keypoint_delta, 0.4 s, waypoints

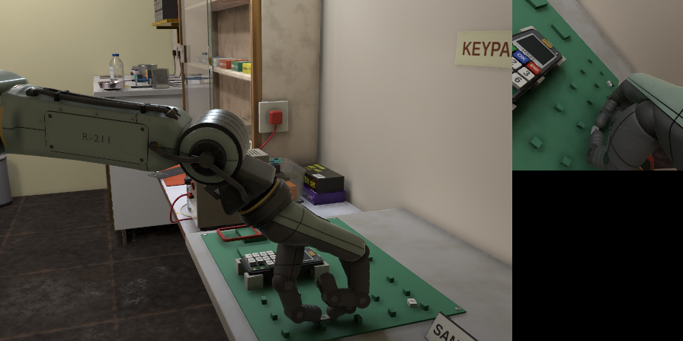R 85 339 541, 8 98 -19, 96 -3 27, 0, tips 22 42 128, 24 69 131, 8 52 88, -13 49 78. Base. Camera 342, 0 26 97, 100 1 0

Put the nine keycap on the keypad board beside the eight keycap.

R500493500t501504498i501496498m500500494r500500496 B500500500
